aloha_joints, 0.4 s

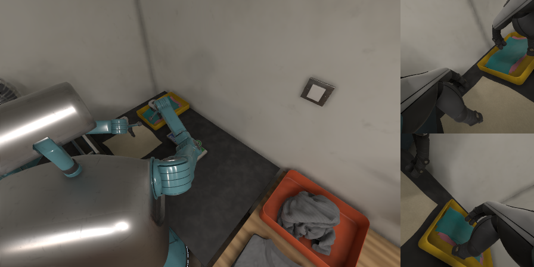R joints 51 15 -30 77 28 -60 -6, 666 -138 106, 25 -3 -97, 84 50 20, 65, tips 15 7 124, 21 87 126, 4 87 125. L joints 86 10 -102 91 33 -84 117, 556 9 95, 18 -11 -98, -91 -39 -13, 66, tips 15 -6 125, 21 -87 126, 4 -87 125. Torso joints 305. Base. Camera -204 -274 903, 64 -10 -76, -15 -99 1
[1.502, 0.181, -1.775, 1.587, 0.581, -1.472, 2.036, 0.69, 0.015, -0.006, 0.125, 0.021, -0.087, 0.126, 0.004, -0.087, 0.125, 0.889, 0.255, -0.526, 1.338, 0.492, -1.050, -0.107, 0.68, 0.015, 0.007, 0.124, 0.021, 0.087, 0.126, 0.004, 0.087, 0.125, 0.305, 0.000, 0.000, 0.000]

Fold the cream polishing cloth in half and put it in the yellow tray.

[1.489, 0.287, -1.768, 1.760, 0.674, -1.637, 2.068, 0.69, 0.015, -0.006, 0.125, 0.021, -0.087, 0.126, 0.004, -0.087, 0.125, 0.886, 0.216, -0.609, 1.432, 0.536, -1.231, 0.020, 0.68, 0.015, 0.007, 0.124, 0.021, 0.087, 0.126, 0.004, 0.087, 0.125, 0.306, 0.000, 0.000, 0.000]
